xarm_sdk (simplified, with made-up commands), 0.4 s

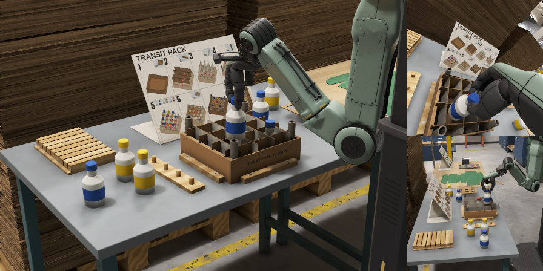R 462 98 219, 12 -4 -99, 91 -40 12, 20, tips 19 34 149, 32 74 150, 8 73 150, -13 51 67. Base. Camera -815 994 780, 78 -48 -39, -53 -85 -2
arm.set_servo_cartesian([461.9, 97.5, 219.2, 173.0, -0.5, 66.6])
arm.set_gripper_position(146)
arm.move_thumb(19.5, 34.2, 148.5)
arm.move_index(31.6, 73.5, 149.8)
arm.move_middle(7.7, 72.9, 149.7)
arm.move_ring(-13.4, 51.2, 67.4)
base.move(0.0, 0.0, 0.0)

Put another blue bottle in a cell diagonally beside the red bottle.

arm.set_servo_cartesian([461.7, 95.6, 196.6, 174.1, -0.8, 67.0])
arm.set_gripper_position(37)
arm.move_thumb(22.5, 53.2, 142.5)
arm.move_index(29.4, 64.4, 146.9)
arm.move_middle(7.4, 64.9, 146.6)
arm.move_ring(-13.4, 50.9, 67.8)
